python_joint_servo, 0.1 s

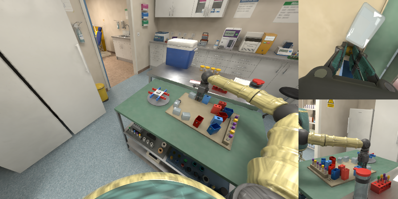R joints 83 69 93 82 88 87 -24, 761 -627 32, -1 -1 -100, 59 -80 0, 19. Torso joints 637. Base. Head -12 40. Camera 134 -19 635, 75 -15 -64, -20 -98 0
arm.servo_j([1.440, 1.208, 1.632, 1.432, 1.527, 1.513, -0.411])
arm.gripper.move(0.019)
torso.move(0.637)
base.move(0.000, 0.000, 0.000)
head.move(-0.201, 0.694)

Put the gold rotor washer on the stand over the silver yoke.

arm.servo_j([1.446, 1.206, 1.632, 1.428, 1.529, 1.519, -0.413])
arm.gripper.move(0.040)
head.move(-0.199, 0.694)
